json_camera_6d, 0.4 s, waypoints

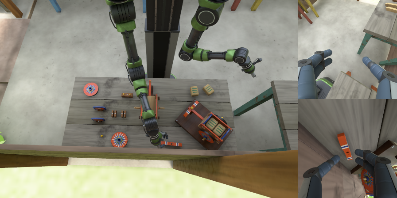R 108 295 1190, 51 35 79, 26 -93 24, 36, tips 0 -27 145, 12 26 147, -12 26 147. L 714 -214 1207, 57 -6 82, 40 89 -21, 73, tips 0 46 145, 12 -45 146, -12 -44 146. Base. Camera 1302, -2 -35 -94
{"right": {"position": [0.108, 0.295, 1.190], "rotation": [-0.822, -0.081, 0.563, 0.259, -0.935, 0.243], "gripper": 0.036, "thumb": [0.000, -0.027, 0.145], "index": [0.012, 0.026, 0.147], "middle": [-0.012, 0.026, 0.147]}, "left": {"position": [0.714, -0.214, 1.207], "rotation": [0.721, -0.444, -0.532, 0.396, 0.894, -0.210], "gripper": 0.073, "thumb": [0.000, 0.046, 0.145], "index": [0.012, -0.045, 0.146], "middle": [-0.012, -0.044, 0.146]}, "base": [0.000, 0.000, 0.000]}

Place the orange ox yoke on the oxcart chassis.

{"right": {"position": [0.126, 0.322, 1.239], "rotation": [-0.916, 0.042, 0.400, 0.109, -0.932, 0.347], "gripper": 0.036, "thumb": [0.000, -0.027, 0.145], "index": [0.012, 0.026, 0.146], "middle": [-0.012, 0.026, 0.147]}, "left": {"position": [0.714, -0.214, 1.207], "rotation": [0.721, -0.444, -0.532, 0.396, 0.894, -0.210], "gripper": 0.073, "thumb": [0.000, 0.045, 0.145], "index": [0.012, -0.045, 0.146], "middle": [-0.012, -0.045, 0.146]}, "base": [0.000, 0.000, 0.000]}
